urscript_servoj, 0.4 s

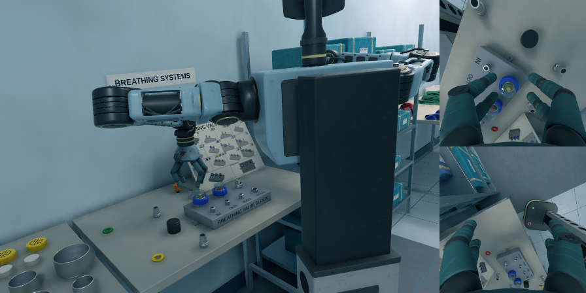R joints 102 61 -89 112 -80 99 45, 433 -241 295, 0 0 -100, -99 -13 0, 112, tips 19 -66 131, 19 66 131, -19 66 131, -19 -66 131. L joints 62 103 -79 140 -99 75 105, 290 347 148, 0 0 -100, 41 91 0, 50, tips 19 33 131, 19 -33 131, -19 -33 131, -19 33 131. Torso joints 783. Base. Camera -715 357 525, 96 -12 -25, -15 -99 -9
servoj([1.7825, 1.0596, -1.5499, 1.9535, -1.3964, 1.7209, 0.7796]) # right
rq_move(0) # right
set_thumb([0.019, -0.066, 0.131]) # right
set_index([0.019, 0.066, 0.131]) # right
set_middle([-0.019, 0.066, 0.131]) # right
set_ring([-0.019, -0.066, 0.131]) # right
servoj([1.0825, 1.7914, -1.3756, 2.4491, -1.7304, 1.3102, 1.8363]) # left
rq_move(142) # left
set_thumb([0.019, 0.033, 0.131]) # left
set_index([0.019, -0.033, 0.131]) # left
set_middle([-0.019, -0.033, 0.131]) # left
set_ring([-0.019, 0.033, 0.131]) # left
set_torso([0.783])
set_base([0.000, 0.000, 0.0000])

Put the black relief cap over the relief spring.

servoj([1.7807, 1.0560, -1.5516, 1.9492, -1.3996, 1.7190, 0.7783]) # right
servoj([0.9998, 2.0110, -1.6019, 2.3697, -1.8224, 1.0246, 1.7589]) # left
rq_move(143) # left
set_base([0.000, 0.000, -0.0002])
